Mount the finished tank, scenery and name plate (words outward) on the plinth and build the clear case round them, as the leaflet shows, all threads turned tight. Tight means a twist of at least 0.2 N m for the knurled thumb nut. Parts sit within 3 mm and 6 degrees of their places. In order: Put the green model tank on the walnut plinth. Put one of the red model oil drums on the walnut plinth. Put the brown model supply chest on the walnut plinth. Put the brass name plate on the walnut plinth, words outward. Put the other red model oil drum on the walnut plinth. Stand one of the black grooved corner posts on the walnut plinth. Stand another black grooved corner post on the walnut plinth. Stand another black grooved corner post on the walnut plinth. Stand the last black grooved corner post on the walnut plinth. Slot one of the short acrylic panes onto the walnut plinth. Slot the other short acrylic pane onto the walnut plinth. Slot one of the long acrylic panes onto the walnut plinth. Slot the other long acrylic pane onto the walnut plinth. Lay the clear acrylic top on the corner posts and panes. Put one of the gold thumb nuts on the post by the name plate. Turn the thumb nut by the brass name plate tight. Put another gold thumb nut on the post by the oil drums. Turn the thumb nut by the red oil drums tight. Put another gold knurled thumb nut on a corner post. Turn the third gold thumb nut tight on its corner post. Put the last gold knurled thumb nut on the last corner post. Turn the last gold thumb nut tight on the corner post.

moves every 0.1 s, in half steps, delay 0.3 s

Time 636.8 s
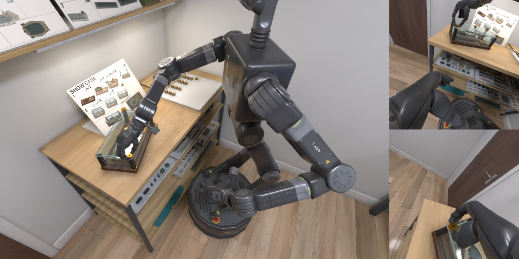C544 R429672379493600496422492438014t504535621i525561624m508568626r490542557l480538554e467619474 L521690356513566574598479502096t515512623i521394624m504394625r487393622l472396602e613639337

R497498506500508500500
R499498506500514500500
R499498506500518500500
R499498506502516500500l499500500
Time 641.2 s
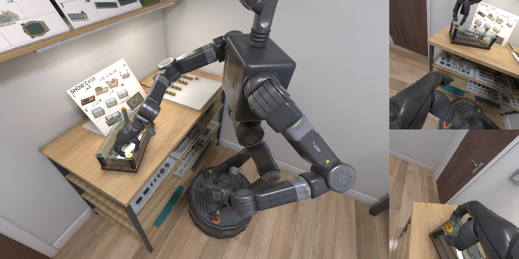C544 R429666379493600499409493459036t515521624i523573625m506572625r490540566l478538559e468618469 L521690357513566574598479502096t515512623i521394624m504394625r487393622l472396602e613639337

hold
Rt500497501i500505501m500496498
Rt500487502i498516502m499483487
Rt500475501i496523501m499475471
Rt500473498i494526497m500477456
Rt500480496i494518496m501488467
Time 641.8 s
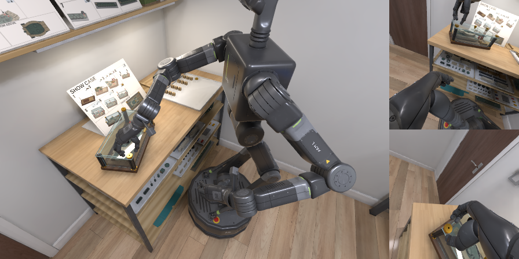C544 R429666379493600499409493459038t515519625i523575626m506570624r490540566l478538559e467617469 L521690357513566574598479502096t515512623i521394624m504394625r487393622l472396602e613639337

hold
Rt500495499m500499494
Ri499500500m500500496
hold
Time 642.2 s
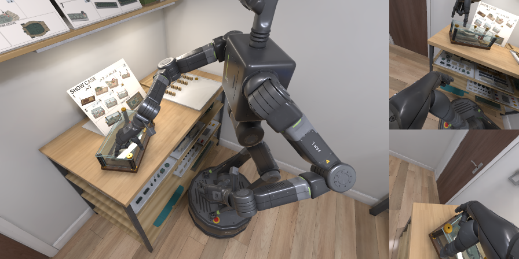C544 R429666379493600499409493459068t515491624i517605624m506543580r490540566l478538559e467617469 L521690357513566574598479502096t515512623i521394624m504394625r487393622l472396602e613639337

R499496504t500508502i499497501
R500486516500502500500t500514502i500492502
R504476532t500516501i500489501
R510480565500506500500t500512500i500488501
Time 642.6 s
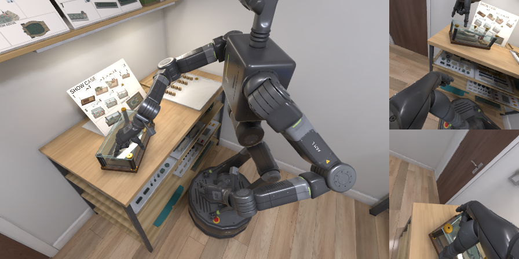C544 R429666379493600499409493459072t515488623i515606624m506543575r490540566l478538559e467617469 L521690357513566574598479502096t515512623i521394624m504394625r487393622l472396602e613639337

R516492599500510500500t500509500i500489500
R519500617500510498500t500511500i500488500e503504602
R519500619500510498500t500514500i500489500e509500606
R519498619500510498500i500489500e515496605
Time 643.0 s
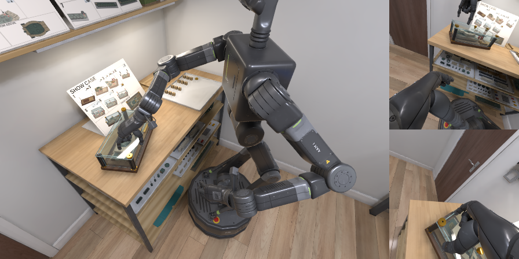C544 R431662388492600499408492462047t515505625i515592626m506543575r490540566l478538559e467616475 L521690356513566574598479502096t515512623i521394624m504394625r487393622l472396602e613639337

R521500616500512498500t500499500i500496500e523498604
R519500617502512498500t501506499i501490499m500500498r500500499l501501500e529496601
R519500617502510498500t500499500i500497500m500500499r500500501e537494600
R519500619502510498500t500504500i500496500e545490603
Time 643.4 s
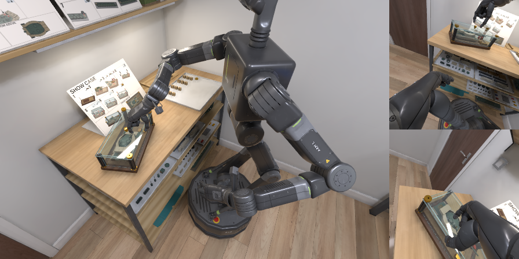C544 R435662411493600499405493469027t515519625i515578626m506543575r490540566l478538559e468617496 L521690357513566574598479502096t515512623i521394624m504394625r487393622l472396602e613639337

R519500619500510500500t500507499i500492499r500501500e553486602
R519500617500512500500t501520495i502480495m500500497r500500497l500500498e557478598
R521502616500512498500t500503500i500497500m500500501r500500499l500500501
R519500617500512498500t499494501i499507501r500500501
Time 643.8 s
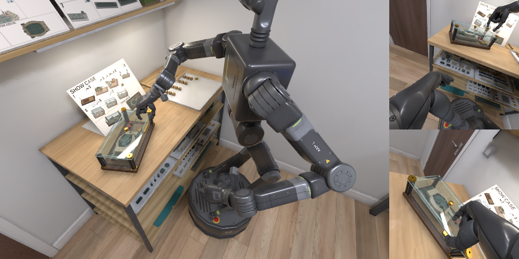C544 R439662434493600500403493476023t515520625i515573625m506543574r490540566l479539559e475616517 L522690357513566574598479502096t515512623i521394624m504394625r487393622l472396602e613639337

R518500615500510498500
R519500617502510498500
R520500614502510498500
R520500614500512500500
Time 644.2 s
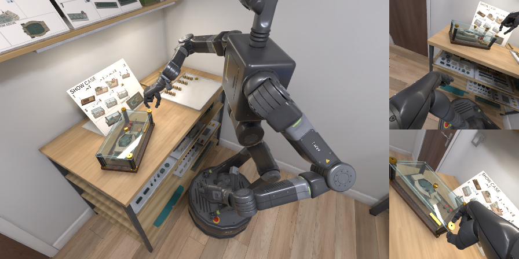C544 R443662458493600500402493484016t515525624i516569625m506543574r490540566l479539560e488612537 L522690357513566574598479502096t515512623i521394624m504394625r487393622l472396602e613639337

R524500612500512500500
R528500611500510498500
R534500611500510498500
R540500610500512498500
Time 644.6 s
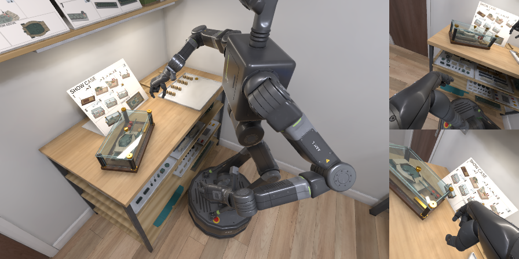C544 R447662481494600500401494491021t514521624i515572625m506543574r490540566l479539560e507605552 L522690357513566574598479502096t515512623i521394624m504394625r487393622l472396602e613639337

R544498605500512500500
R548498605500510500500
R549500603500510498500e605440505
R551500604500512498500
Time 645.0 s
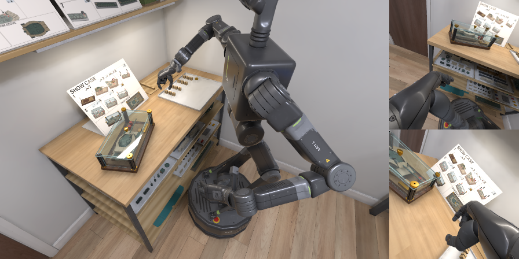C544 R455663503495600501400495499021t514521624i515572625m506543574r490540566l479539560e528593561 L522690357513566574598479502096t515512623i521394624m504394625r487393622l472396602e613639337

R551500602500512498500
R553500602500510498500
R551498602500510500500
R551498602500512500500
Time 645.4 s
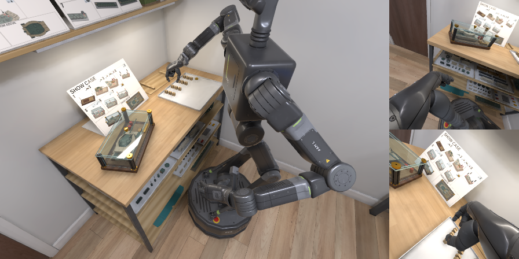C544 R465662525495600501400495507021t514521624i515572625m506543574r490540566l479539560e548581562 L522690357513566574598479502096t515512623i521394624m504394625r487393622l472396602e613639337

R551498600500512498500
R551500602500512498500
R551500600500510500500
R551498602500510500500
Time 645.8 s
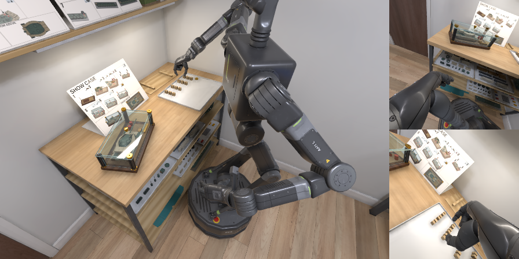C544 R476663545495600501401495514021t514521624i515572625m506543574r490540566l479539560e562570558 L522690357513566574598479502096t515512623i521394624m504394625r487393622l472396602e613639337

R551498602500510498500
R551498602502512498500
R551500602502512498500
R551502600500512500500
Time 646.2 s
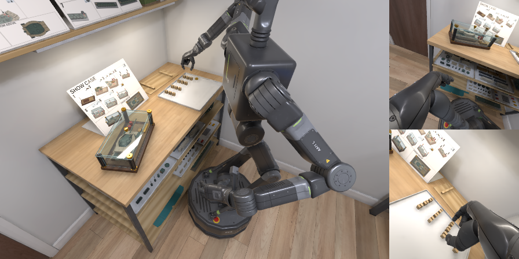C544 R487663566495600501402495521021t514521624i515572625m506543574r490540566l479539560e566560554 L522690357513566574598479502096t515512623i521394624m504394625r487393622l472396602e613639337

R548510595500510500500
R535544570500508500500
R521582542
R508606517
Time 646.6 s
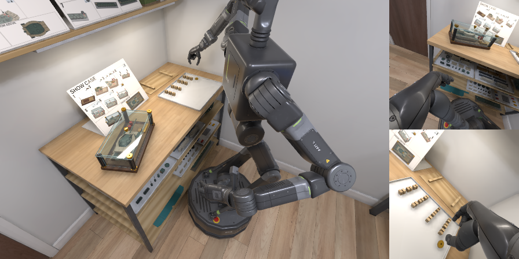C544 R498663587496600501404496529021t514521624i515572625m506543574r490540566l479539560e560555553 L522690357513566574598479502096t515512623i521394624m504394625r487393622l472396602e613639337

R501608504
R496590497
R496566497
R498534496
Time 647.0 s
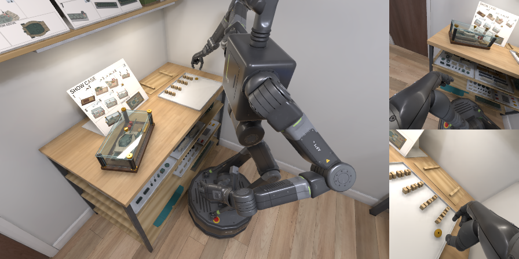C544 R502680596496600500405496531021t514521624i515572625m506543574r490540566l479539560e558567558 L522690357513566574598479502096t515512623i521394624m504394625r487393622l472396602e613639337

hold
hold
R500498498
hold
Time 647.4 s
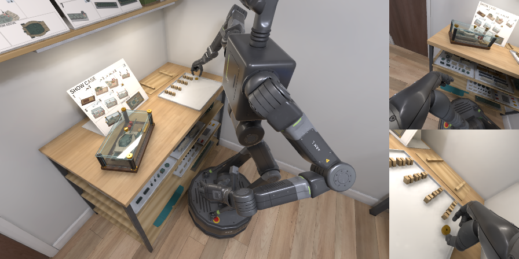C544 R502692596496600501405496531021t514521624i515572625m506543574r490540566l479539560e557580561 L522690357513566574598479502096t515512623i521394624m504394625r487393622l472396602e613639336

hold
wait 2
R497496494
hold
hold
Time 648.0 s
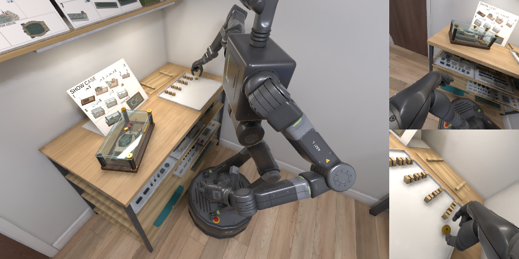C544 R502692595496600501405496531021t514521624i515572625m506543574r490540566l479539560e557580561 L522690357513566574598479502096t515512623i521394624m504394625r487393622l472396602e613639336

hold
R498514498
R498528498
R498534496
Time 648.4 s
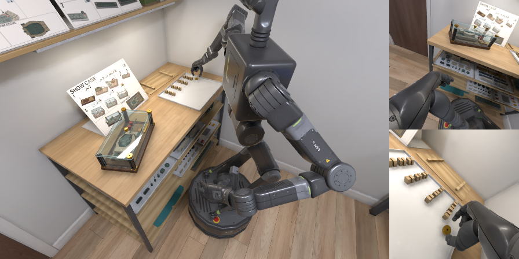C544 R502692595496600501405496531021t514521624i515572625m506543574r490540566l479539560e558580561 L522690357513566574598479502096t515512623i521394624m504394625r487393622l472396602e613639336

R500528498502502498500
R500514498
hold
R500498498
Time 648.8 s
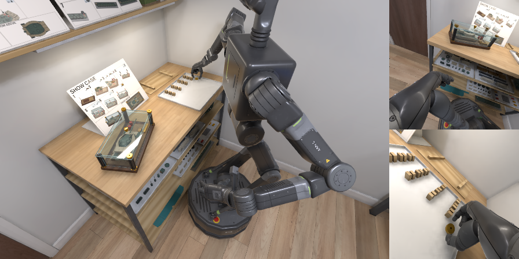C544 R502697595496600501405496532021t514521624i515572625m506543574r490540566l479539560e556584561 L522690357513566574598479502096t515512623i521394624m504394625r487393622l472396602e613639336

R498498498
hold
Rt501505500i500496500
hold
Rt501505500
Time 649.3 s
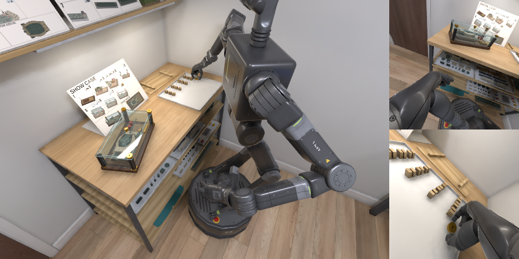C544 R502699595497600501405497532021t514521624i515572625m506543574r490540566l479539560e556586561 L522690357513566574598479502096t515512623i521394624m504394625r487393622l472396602e613639336

Rt500504500i500496500
Rt500504500
Rt500504500i500496500
Rt500499500i500496500
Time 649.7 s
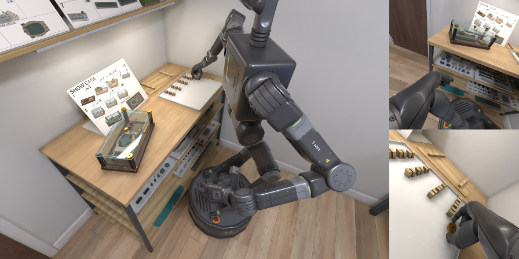C544 R502699595497600501405497532015t515526624i515569625m506543574r490540566l479539560e556586561 L522690357513566574598479502096t515512623i521394624m504394625r487393622l472396602e613639336

Rt500505499i500495499m500500499r500500499l500500499
Rt501512497i501489497m500500497r500500497l500500497
Rt501518495i502485495
Rm500500497r500500497l501500497
Rt501518495i502484495m500500497r500500497l501501497
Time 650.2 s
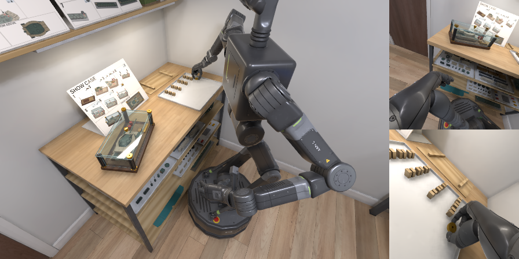C544 R502699595497600501405497532011t515528624i515565625m506543574r490540566l479539560e556586561 L522690357513566574598479502096t515512623i521394624m504394625r487393622l472396602e613639336

Rm500500497
Rm500500497r500500497l500500498
Rm500500497r500501497l500500498
hold
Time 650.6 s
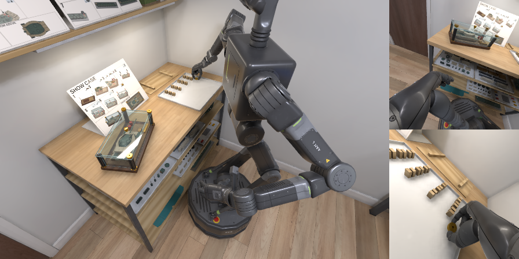C544 R502699595497600501405497532009t515529624i515564625m506543570r490540562l479540556e556586561 L522690357513566574598479502096t515512623i521394624m504394625r487393622l472396602e613639336

R500490498m500500497r500501497l500501498
R500476498
R500444498
R498416496i503484495m500501498r500501499l500501499
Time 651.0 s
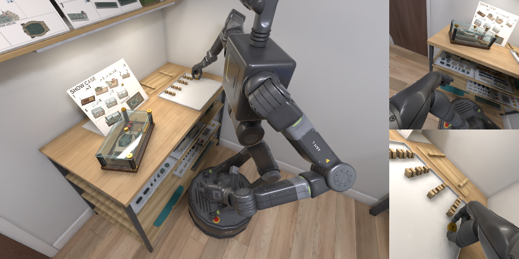C544 R502698595497600501405497532009t515530624i515565625m506543566r490541558l478540553e556585561 L522690357513566574598479502096t515512623i521394624m504394625r487393622l472396602e613639336

R498398498
R498396496
R498396498
R496400499
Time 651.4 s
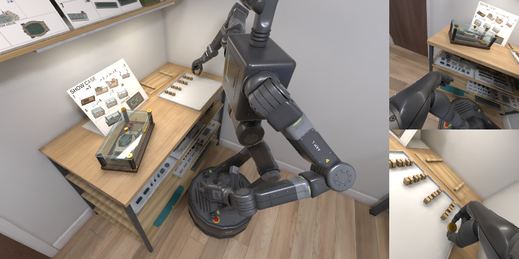C544 R502687595497600502405497532010t515530624i515565625m506544564r490542557l478542552e559578560 L522690357513566574598479502096t515512623i521394624m504394625r487393622l472396602e613639336

R496416499
R498438496
R499466496
hold
